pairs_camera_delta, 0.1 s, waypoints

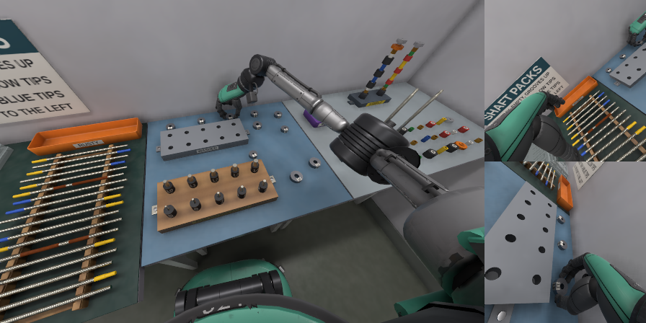R -49 -181 629, -1 46 89, -99 -13 5, 28, tips 15 23 125, 24 67 126, 7 66 126, -10 40 66, -21 39 59. L -444 -42 226, -4 59 81, 18 80 -57, 96, tips 15 12 123, 21 -106 124, 4 -106 125, -13 -107 122, -28 -104 102. Camera 421, 4 -59 -81

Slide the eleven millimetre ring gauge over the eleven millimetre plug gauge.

R: position x=+0 y=+0 z=+1 grip=-15 thumb thumb_x=+2 thumb_y=+12 thumb_z=-3 index index_x=-1 index_y=-5 index_z=-1 middle middle_x=-1 middle_y=-6 middle_z=-2 ring ring_x=+0 ring_y=+0 ring_z=-3 little little_x=+1 little_y=+0 little_z=-2 | L: position x=+1 y=+0 z=+0 rotation rx=+0.0 ry=+0.0 rz=+0.1
